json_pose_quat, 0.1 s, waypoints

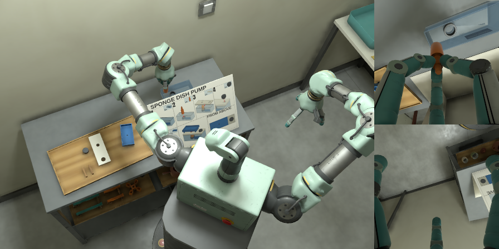R 483 -174 1139, 0 0 -100, 0 100 0, 142, tips 0 -82 147, 71 41 147, -71 41 147. L 481 459 944, 2 -1 -100, 85 -53 3, 7, tips 0 14 145, 9 -5 144, -9 -5 144. Base. Camera -441 -21 2477, 44 17 -88, 43 -90 4
{"right": {"position": [0.483, -0.174, 1.139], "rotation": [0.001, 0.000, -1.000, 0.001], "gripper": 0.142, "thumb": [0.000, -0.082, 0.147], "index": [0.071, 0.041, 0.147], "middle": [-0.071, 0.041, 0.147]}, "left": {"position": [0.481, 0.459, 0.944], "rotation": [0.012, 0.874, 0.486, 0.007], "gripper": 0.007, "thumb": [0.000, 0.014, 0.145], "index": [0.009, -0.005, 0.144], "middle": [-0.009, -0.005, 0.144]}, "base": [0.000, 0.000, 0.000]}

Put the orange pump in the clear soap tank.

{"right": {"position": [0.482, -0.173, 1.140], "rotation": [0.000, 0.000, -1.000, 0.000]}, "left": {"position": [0.504, 0.444, 0.942], "rotation": [0.000, 0.874, 0.486, 0.001], "gripper": 0.000, "thumb": [0.000, -0.002, 0.135], "index": [-0.011, 0.006, 0.129], "middle": [0.011, 0.006, 0.129]}}
